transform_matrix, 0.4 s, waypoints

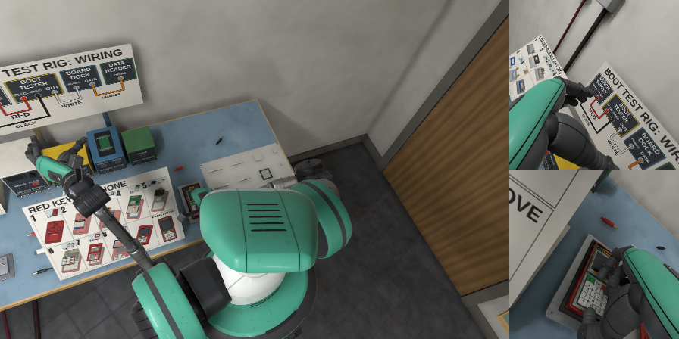R 373 -65 13, 2 3 -100, 98 -20 1, 26, tips 16 18 107, 16 75 107, 6 43 74, -10 40 66, -21 39 59. L 541 239 460, 86 -44 -27, -47 -88 -4, 96, tips 15 12 123, 21 -106 124, 4 -106 125, -13 -107 122, -28 -104 102. Base. Camera -147 215 1326, 36 -36 -86, -56 -82 11
right matrix: 0.198 0.980 0.019 0.373 0.980 -0.198 0.028 -0.065 0.032 0.013 -0.999 0.013; gripper: 0.026; thumb: 0.016 0.018 0.107; index: 0.016 0.075 0.107; middle: 0.006 0.043 0.074; ring: -0.010 0.040 0.066; little: -0.021 0.039 0.059
left matrix: 0.217 -0.466 0.857 0.541 -0.157 -0.884 -0.441 0.239 0.963 -0.038 -0.265 0.460; gripper: 0.096; thumb: 0.015 0.012 0.123; index: 0.021 -0.106 0.124; middle: 0.004 -0.106 0.125; ring: -0.013 -0.107 0.122; little: -0.028 -0.104 0.102
base: 0.000 0.000 0.000

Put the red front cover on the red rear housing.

right matrix: 0.198 0.980 0.022 0.373 0.980 -0.198 0.029 -0.065 0.032 0.016 -0.999 0.013; gripper: 0.027; thumb: 0.015 0.017 0.107; middle: 0.006 0.044 0.074; little: -0.021 0.039 0.060
left matrix: 0.218 -0.464 0.859 0.540 -0.156 -0.885 -0.439 0.239 0.963 -0.038 -0.265 0.460
